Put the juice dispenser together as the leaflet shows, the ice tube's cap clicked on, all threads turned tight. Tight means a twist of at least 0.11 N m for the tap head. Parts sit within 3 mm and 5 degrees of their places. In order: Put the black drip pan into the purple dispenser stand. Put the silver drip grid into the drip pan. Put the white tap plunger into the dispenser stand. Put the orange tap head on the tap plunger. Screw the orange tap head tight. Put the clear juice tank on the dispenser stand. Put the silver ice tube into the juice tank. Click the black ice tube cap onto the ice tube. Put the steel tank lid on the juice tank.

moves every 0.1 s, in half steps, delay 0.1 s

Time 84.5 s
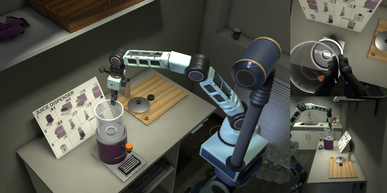C543 R468778542488599504525500597003e560702514

hold
hold
R500506500499500498512
hold
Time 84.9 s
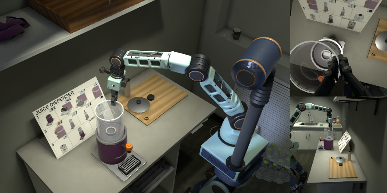C543 R468779542488599504525499597005e560702514

hold
hold
R500496500
R500480500
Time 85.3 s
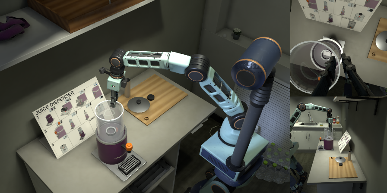C543 R468779542488599503525500597018e560703514

R500460500
R501440502
R502436506500500500504
R507460534501502502500
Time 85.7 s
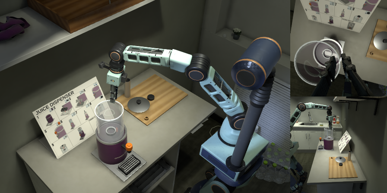C543 R468767543488599503525500597018e560702515

R512492567501506502508
R514520587499510503500
R515536592501512504504
R516542594502510503500
